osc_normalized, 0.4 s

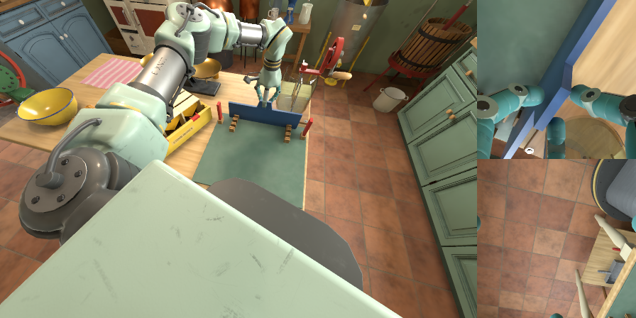R 290 -461 1137, 0 0 -100, 0 100 0, 142, tips 0 -82 147, 71 41 147, -71 41 147. L 626 241 933, 0 0 -100, 21 98 0, 29, tips 0 23 146, 19 -11 146, -20 -12 146. Base. Head 32 59. Camera 83 34 1401, 43 27 -86, 53 -85 0

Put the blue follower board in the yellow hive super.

[0.000, 0.000, 0.000, 0.000, 0.000, 0.000, -1.00, 0.000, 0.000, 0.000, 0.000, 0.000, 0.000, 0.000, 0.000, 0.000, 0.000, 0.000, 0.000, 0.000, 0.000, 0.000, 0.73, 0.000, -0.041, 0.007, -0.026, 0.013, 0.003, 0.022, 0.014, 0.003, 0.000, 0.000, 0.000, 0.000, 0.000]
